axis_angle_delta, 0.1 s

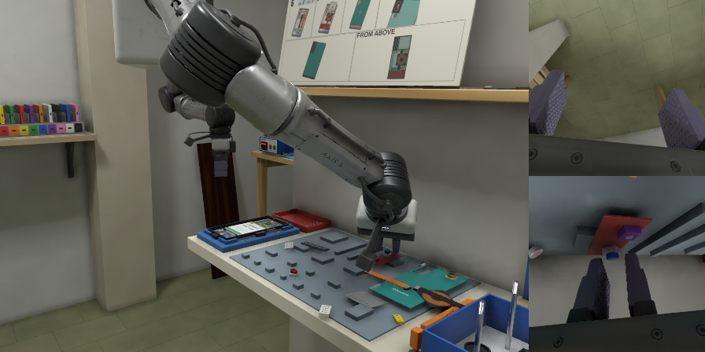R 438 -407 36, 31 56 -76, -87 49 0, 19. L 140 235 49, 0 0 -100, 0 100 0, 94. Base. Camera 122 -1128 314, 11 97 -21, 99 -11 1

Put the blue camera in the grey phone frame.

right position: 0.0 0.0 0.0; rotation: -0.78 0.58 -0.24 0.1; gripper: 1.6
left position: 0.0 0.0 0.0
base: 0.0 0.0 0.0
